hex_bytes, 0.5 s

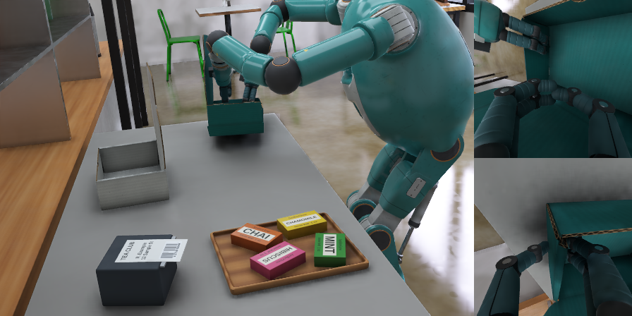R -12 514 1809, -30 91 -28, 6 -28 -96, 8, tips 0 -12 143, 12 14 145, -12 12 146. L -69 430 1708, 1 84 55, -2 55 -84, 0, tips 0 7 129, 12 -3 130, -12 -3 130. Base. Camera 550, -3 35 94, 100 8 0

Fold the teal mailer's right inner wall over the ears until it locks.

80B812812AC97F980DFFF80080D7F180081480C8008008007363C4A9FB7080380FFFF800800800800800800800800800800800800
